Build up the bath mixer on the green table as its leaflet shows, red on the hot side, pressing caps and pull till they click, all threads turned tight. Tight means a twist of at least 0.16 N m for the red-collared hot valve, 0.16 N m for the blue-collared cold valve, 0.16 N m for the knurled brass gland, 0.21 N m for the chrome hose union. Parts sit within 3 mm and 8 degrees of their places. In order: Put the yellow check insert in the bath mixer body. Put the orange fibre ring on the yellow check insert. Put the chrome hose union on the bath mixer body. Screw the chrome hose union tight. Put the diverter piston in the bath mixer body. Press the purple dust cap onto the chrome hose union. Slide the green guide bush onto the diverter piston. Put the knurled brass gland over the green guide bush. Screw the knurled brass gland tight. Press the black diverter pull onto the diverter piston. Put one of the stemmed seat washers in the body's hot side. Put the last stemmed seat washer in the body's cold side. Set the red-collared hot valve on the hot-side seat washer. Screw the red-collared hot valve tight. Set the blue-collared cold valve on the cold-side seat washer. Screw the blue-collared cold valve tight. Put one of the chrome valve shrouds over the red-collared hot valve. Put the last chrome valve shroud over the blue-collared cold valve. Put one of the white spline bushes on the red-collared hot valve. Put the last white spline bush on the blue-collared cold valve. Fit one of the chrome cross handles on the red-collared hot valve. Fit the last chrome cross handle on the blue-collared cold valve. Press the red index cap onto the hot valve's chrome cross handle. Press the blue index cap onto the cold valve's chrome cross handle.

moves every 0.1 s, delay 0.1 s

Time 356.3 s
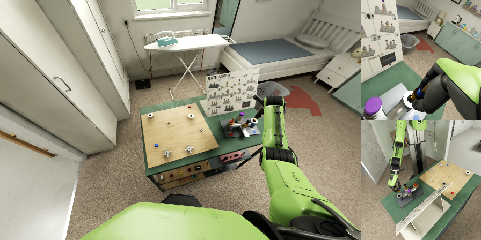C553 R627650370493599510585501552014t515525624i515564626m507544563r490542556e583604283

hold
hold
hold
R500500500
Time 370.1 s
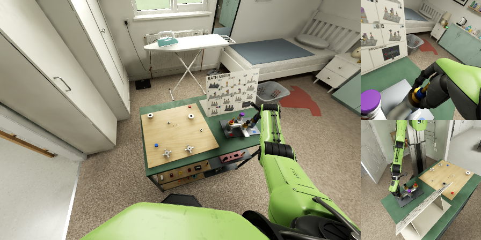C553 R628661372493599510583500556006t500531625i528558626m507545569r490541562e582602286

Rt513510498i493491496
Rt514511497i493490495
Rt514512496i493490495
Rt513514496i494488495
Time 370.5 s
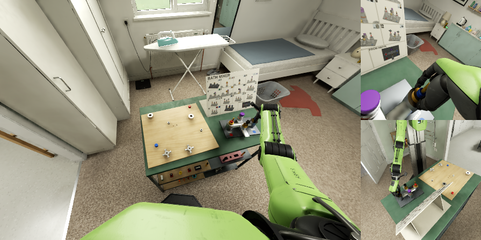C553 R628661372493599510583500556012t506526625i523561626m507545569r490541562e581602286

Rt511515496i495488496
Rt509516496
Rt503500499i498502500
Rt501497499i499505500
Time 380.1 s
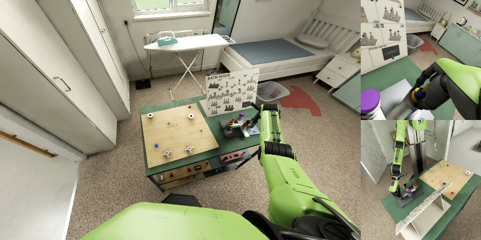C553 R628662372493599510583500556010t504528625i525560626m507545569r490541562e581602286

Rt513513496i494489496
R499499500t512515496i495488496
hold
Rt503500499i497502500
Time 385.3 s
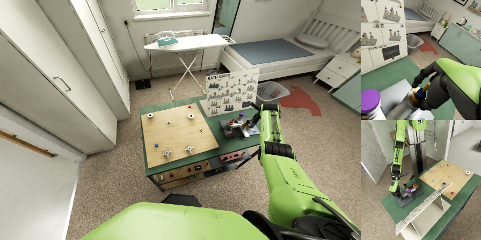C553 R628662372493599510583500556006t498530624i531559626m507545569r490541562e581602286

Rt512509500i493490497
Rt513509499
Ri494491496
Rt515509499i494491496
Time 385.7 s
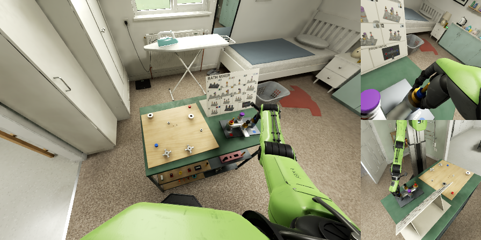C553 R628662372493599510583500556005t500531624i528557626m507545569r490541562e581602286

Rt514510498i493491496
Rt515510497i493490495
Rt514512496i493489495
Rt513514496i494488496
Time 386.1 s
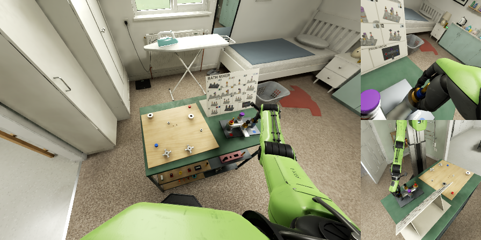C553 R628662372493599510583500556012t506526625i522562626m507545569r490541562e581602286

Rt511515496
Rt505500500i497502500
Rt502497500i499504500
Rt501496500i500505500
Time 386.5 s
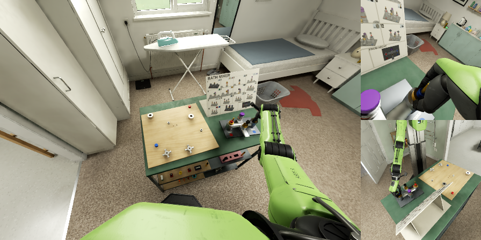C553 R628662372493599511583500556016t514524625i515565626m507545569r490541562e581602286

R500501500t497497500i504503500
Rt490500500i510500500
Rt485505500i514495500
Rt485508500i513492500
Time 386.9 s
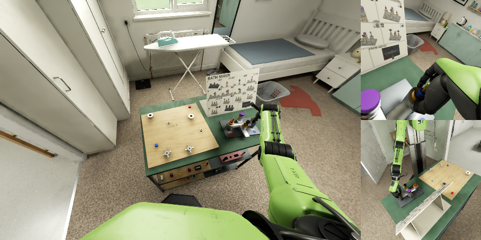C553 R628662372493599510583500556020t508521625i522568626m507545569r490541562e581602286

Rt493510499i507491499
Rt503512499i499489498
Rt510514499i493487497
Rt511513498i492487496
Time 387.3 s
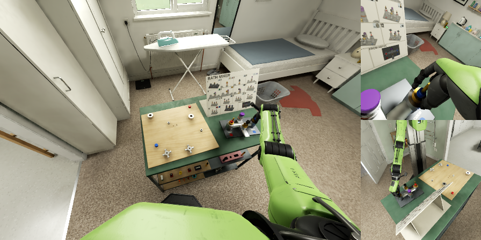C553 R628662372493599510583500556005t498531624i531557625m507545569r490541562e581602286

Rt513509500i494491497
Ri494491496
Rt514509499i493491496
Rt516509498i493491496
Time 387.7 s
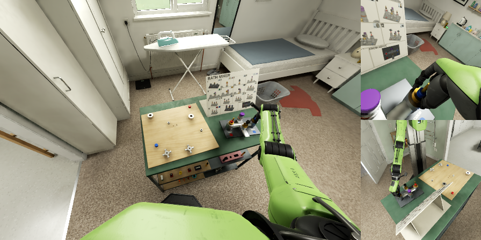C553 R628662372493599510583500556006t499531624i528558626m507545569r490541562e581602286

Rt515510497i493491496
Rt514512496i493490495
Rt513514496
Rt511515496i496488496
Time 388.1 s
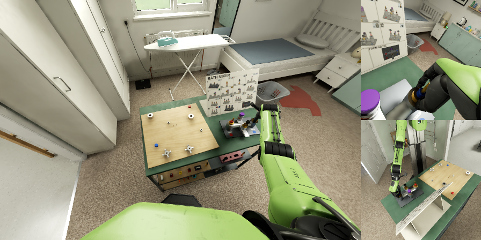C553 R628662372493599510583500556013t509525625i520562626m507545569r490541562e581602286

Rt509516496
Rt503499499i498503500
Rt502496499i499506500
Rt499496499i501505500
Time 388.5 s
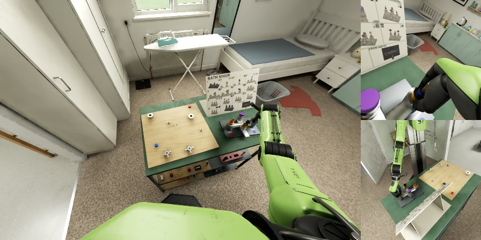C553 R628662372493599510583500556016t514524624i515565626m507545569r490541562e581602286

Rt493499500i507502500
Rt486503500i513497500
Rt484508500i515493500
Rt489509500i510492500
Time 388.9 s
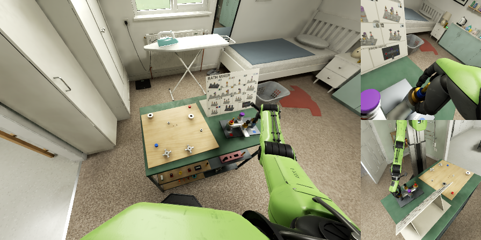C553 R628662372493599510583500556018t504523624i525567626m507545569r490541562e581602286

Rt499510500i502490499
Rt507512500i494487498
Rt511514499i492486496
Rt513509500i494490497
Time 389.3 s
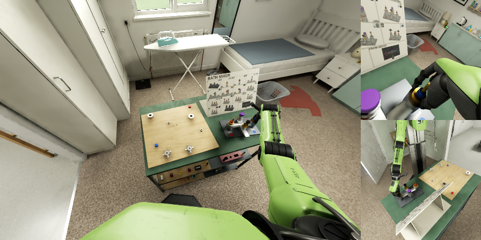C553 R628662372493599510583500556005t499531624i530557626m507545569r490541562e581602286

Ri494491496
Rt514509499i493491496
Rt515509498i493491496
Rt514511497i493491495
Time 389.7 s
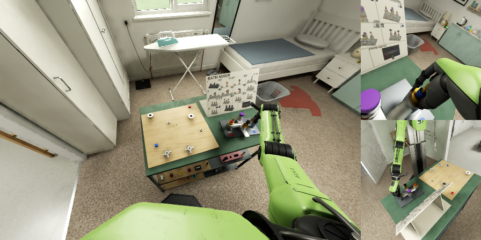C553 R628662372493599510583500556008t502529625i527559626m507545569r490541562e581602286

Rt514512496i493490495
Rt513513496i494489495
Rt511515496i495488496
Rt510516496
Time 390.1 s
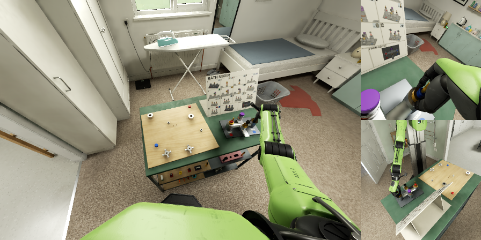C553 R628662372493599510583500556014t510525625i519563626m507545569r490541562e581602286

Rt504500500i497502501
Rt502497499i499505500
Rt500496499i500505500
Rt496498500i505503500
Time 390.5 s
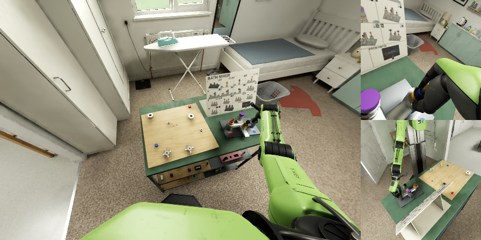C553 R628662372493599510583500556018t514523624i515566626m507545569r490541562e581602286

Rt489501500i511499500
Rt485506500i515494500
Rt486508500i513492500
Rt494510500i505491499
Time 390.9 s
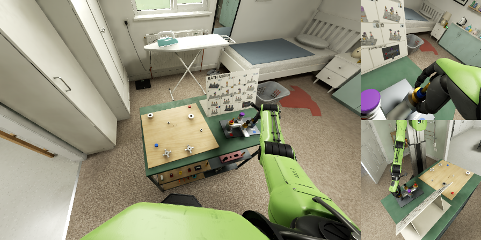C553 R628662372493599510583500556016t502524624i529565626m507545569r490541562e581602286

Rt504512500i497489498
Rt511514499i492486496
Rt513509500i493490497
hold
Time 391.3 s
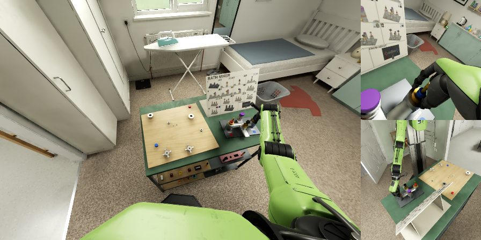C553 R628662372493599510583500556004t499531624i530557626m507545569r490541562e581602286

Rt513509499i493491496
Rt513510498i493491496
Rt514510497i493491495
Rt514512497i493490496
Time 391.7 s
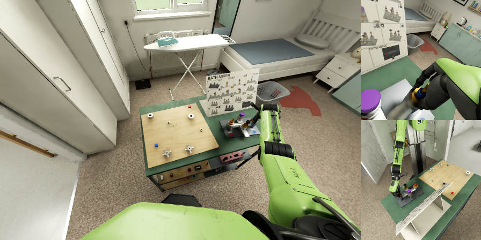C553 R628662372493599510583500556009t503528625i526559626m507545569r490541562e581602286

Rt514513496i494489496
Ri494488496
Rt510516496
Rt503501499i496502500
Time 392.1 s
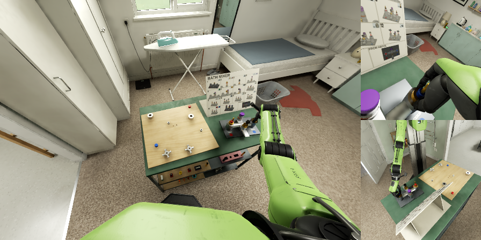C553 R628662372493599511583500556015t512524625i517563626m507545569r490541562e581602286

Rt502499499i499504500
Rt501497499i500506500
Rt498497500i502504500
Rt491500500i508501500
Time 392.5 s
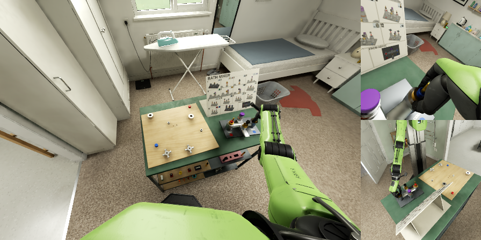C553 R628662372493599510583500556019t514522624i515567626m507545569r490541562e581602286

Rt486504500i514496500
Rt485508500i515492500
Rt491509500i509492500
Rt500511500i500490499
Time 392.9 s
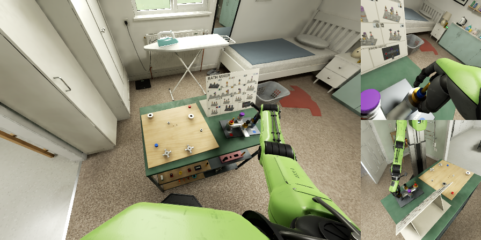C553 R628662372493599510583500556011t498527624i532562626m507545569r490541562e581602286

Rt508513499i493487497
Rt511514499i491486496
Rt513509500i494490497
hold
Rt513509499i495491496
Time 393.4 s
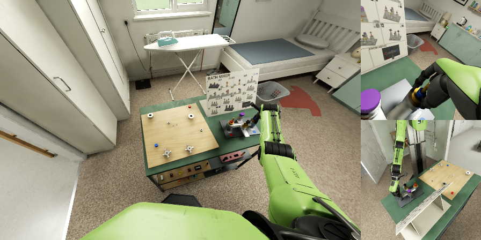C553 R628662372493599510583500556005t499531625i528558626m507545569r490541562e581602286

Rt513509499
Rt514509499i494490496
Rt513510498i494490496
Rt513511498
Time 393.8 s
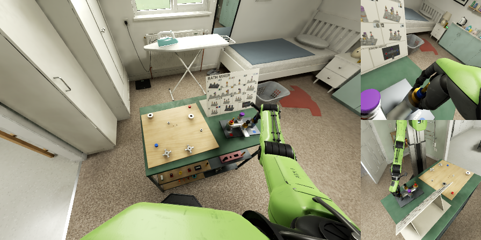C553 R628662372493599510583500556008t502529625i527559626m507545569r490541562e581602286

Ri495490496
hold
Rt500500499i500502500
Rt498497499i502505499
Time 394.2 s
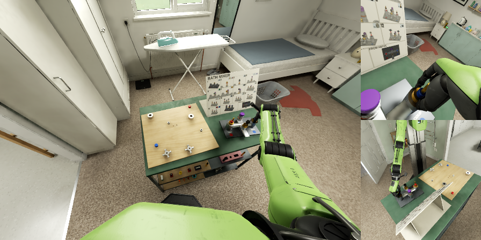C553 R628662372493599510583500556012t506526625i523562626m507545569r490541562e581602286

hold
Rt496500500i504502500
R500500500t494503500i506498500
Rt493505500i507495500
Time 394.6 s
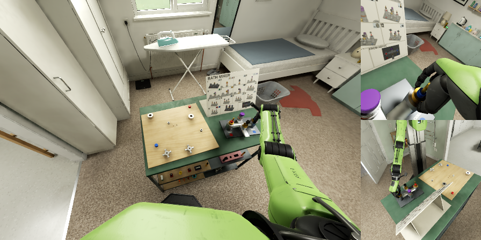C553 R628662372493599510583500556016t501524624i528566626m507545569r490541562e581602286

Rt495506500i505494500
Rt500507500i500493500
Rt507511500i494489498
Rt511514499i491486496
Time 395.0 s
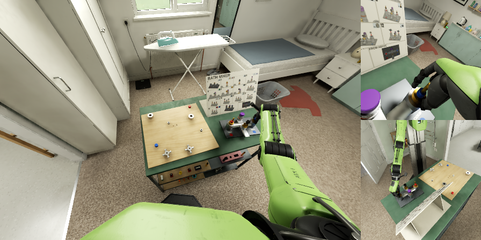C553 R628662372493599510583500556006t497530624i532558626m507545569r490541562e581602286

Rt513509500i493490497
hold
hold
Ri496491497
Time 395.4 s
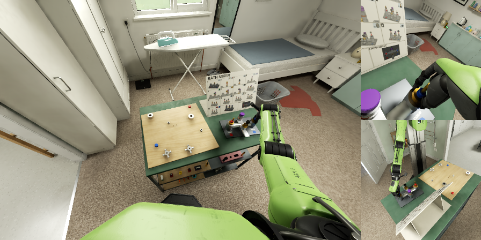C553 R628662372493599510583500556005t499531624i528558626m507545569r490541562e581602286

hold
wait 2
Rt513509499i495491496
hold
Rt510512499i495489496
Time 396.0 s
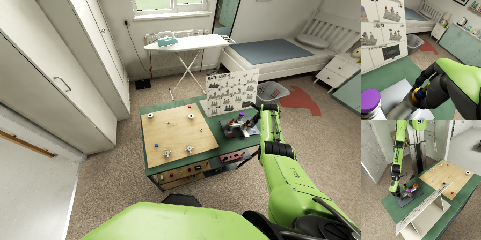C553 R628662372493599510583500556006t499530624i528558626m507545569r490541562e581602286

Rt504507499i499495498
Rt498500500i504502500
Rt497498500i504504500
Rt501495500i500506500
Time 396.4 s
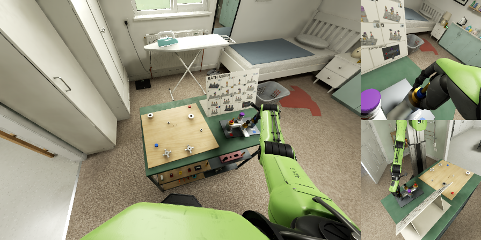C553 R628662372493599510583500556008t499529624i529560626m507545569r490541562e581602286

Rt507493500i493507500
Rt513493500i487507500
Rt514495500i487505500
Rt499501500i501500500m500500501
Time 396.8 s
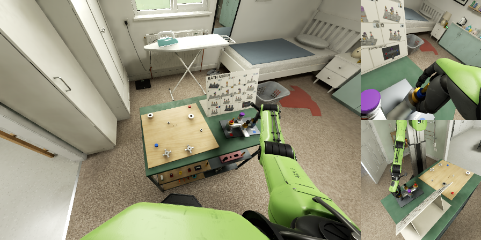C553 R628662372493599510583500556019t508522625i521568626m507545569r490541562e581602286

Rt503501500i497502499m500499504r500499503
Rt503501500i497502499m500499505r500499505
Rt506507500i494498500r500499504
Ri498497500
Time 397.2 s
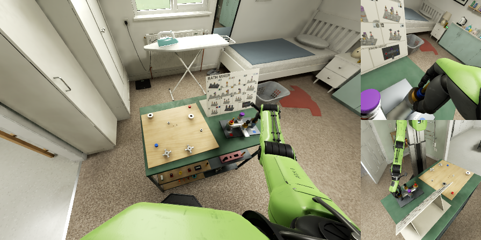C553 R628662372493599510583500556019t513523625i516570625m507544573r490540565e581602286

Rt502502500i500495500
Ri500493499
Rt501500499i500494500
Rt501506499i500498500
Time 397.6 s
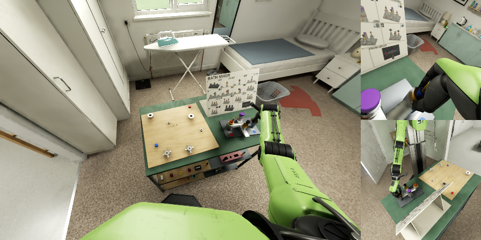C553 R628662372493599510583500556016t514524625i515565626m507544574r490540566e581602286

Rt501512497i501495498m500500499r500500498
Rt502517496i502492497m500500497r500500497
Ri502490497
Rt502514497m500500497r500500497
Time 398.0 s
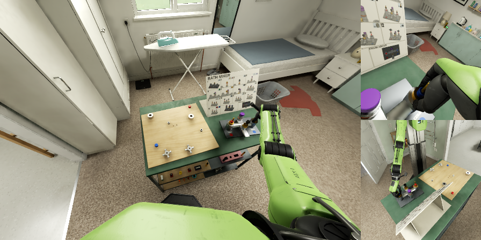C553 R628662372493599510583500556014t514526624i516565625m507544572r490540564e582602286

Rm500500497r500500497
Rm500500497
Rm500500497r500500497
Rt501508498i501493498m500500501r500500501
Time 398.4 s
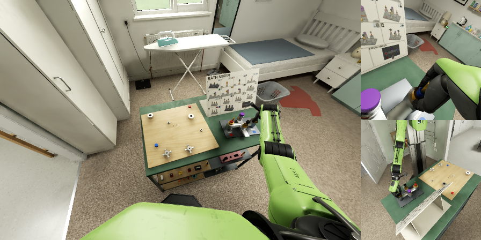C553 R628662372493599510583500556014t514526624i516565625m507544568r490540560e581602286

Rt500499500i500501500m500500503r500500503
Rt499495500i500505500m500500504r500500504
Rt496497500i504504500m500500504r500500503
R500500500t490500500i510501500r500500502
Rt485505500i514495500m500501502r500500502
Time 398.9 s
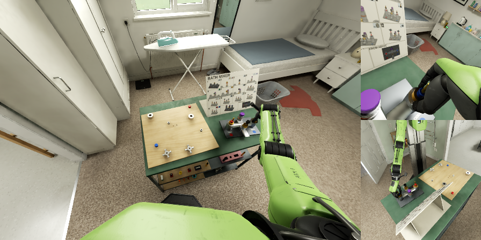C553 R628662372493599510583500556019t512522624i518569625m507544572r490540564e581602286

Rt486509500i513492500m500501502r500500502
Rt493509500i507492500r500500502
Rt501510500i500491499m500500502
Rt507510499i495490498r500500501
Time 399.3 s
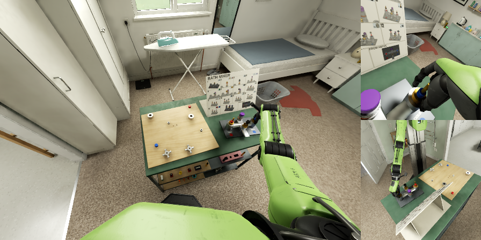C553 R628662372493599510583500556010t497528625i533562626m507545574r490540566e581602286

Rt508510499i494491498r500500501
Rt508506500i495495499
Rt509505500i495496498
Rt510505500i494497498
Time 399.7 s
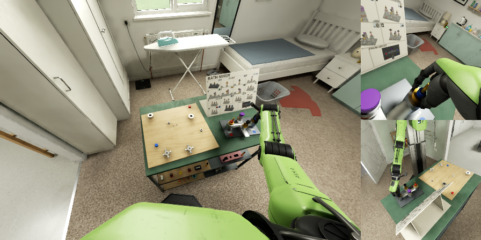C553 R628662372493599510583500556004t498532624i530557625m507545576r490540567e581602286

Rt512504499i494497498m500500501
Rt513505499i493497498r500500501
Rt513506498i493496498
Rt513508498i493495498
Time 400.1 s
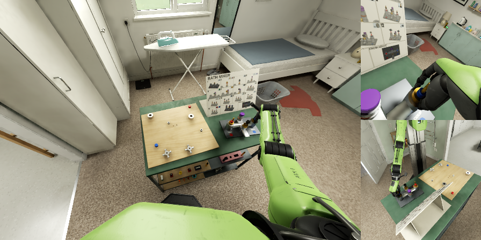C553 R628662372493599510583500556011t504527625i524561626m507545576r490540568e581602286

Rt511509498i494494498
Rt509510498
Rt504499499i498503500
Rt502497499i499506500
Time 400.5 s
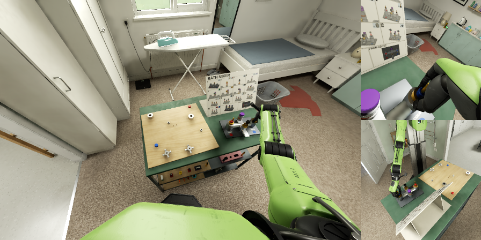C553 R628662372493599510583500556015t514524625i515564625m507545576r490540568e581602286

Rt499497499i501505500
Rt493499500i507502500
Rt486504500i514497500
Rt483508500i516492500
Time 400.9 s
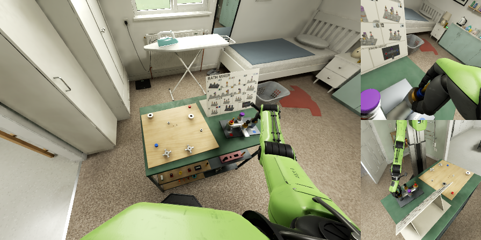C553 R628662372493599510583500556020t513521624i517569625m507545577r490540568e581602286

Rt488510500i510492500
Rt497509500i503491499
Rt505510500i497491499
Rt508510500i494491498
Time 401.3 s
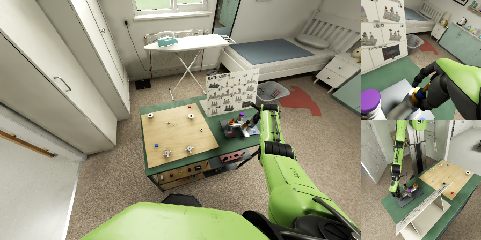C553 R628662372493599510583500556007t497530624i532560625m507545577r490540568e581602286

Rt508506500i495494499
Rt508505500i495496498
Rt510505500i495496498
Rt511504499i494497497
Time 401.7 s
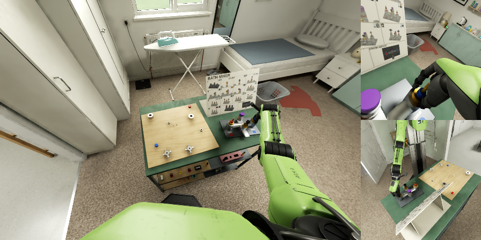C553 R628662372493599510583500556005t499531624i529558625m507545577r490540568e581602286

Rt512505499i493497498
Rt513506499i492496498
R500500500t513507498i493495498
Rt512508498i494494498
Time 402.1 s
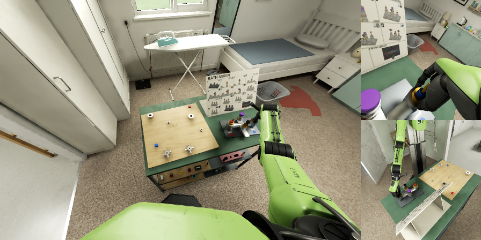C553 R628662372493599510583500556012t505527625i522562625m507545577r490540568e581602286

Rt511509498
Rt508500500i497502500
Rt505498500i498505500
Rt502497500i499505500
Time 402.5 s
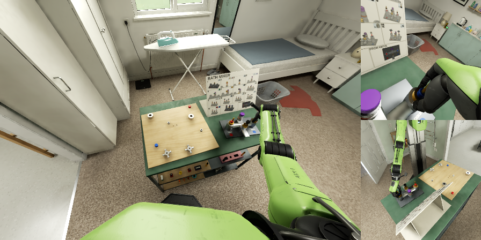C553 R628662372493599510583500556015t514524625i516565625m507545577r490540568e581602286

Rt495498500i504503500
Rt488501500i511499500
Rt483506500i516494500
Rt485509499i514492500
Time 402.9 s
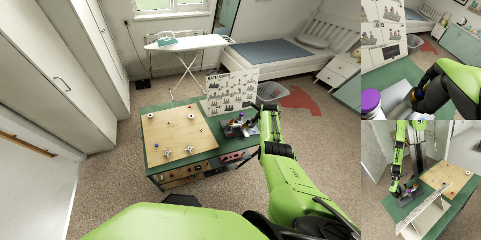C553 R628662372493599510583500556020t510522625i520569626m507545577r490540568e581602286

Rt493510499i506491499
Rt502510500i499491499
Rt507510500i494490498
Rt509506501i495493499
